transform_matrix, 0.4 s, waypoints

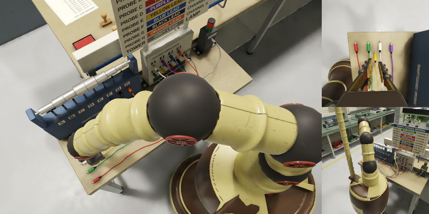R 434 439 72, 12 3 -99, 99 1 12, 19. Camera 146 345 986, 32 -25 -92, -58 -81 2
matrix: -0.017 0.993 0.116 0.434 0.999 0.013 0.033 0.439 0.032 0.116 -0.993 0.072; gripper: 0.019

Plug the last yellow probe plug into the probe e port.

matrix: -0.027 0.993 0.114 0.434 0.999 0.023 0.040 0.439 0.037 0.115 -0.993 0.069
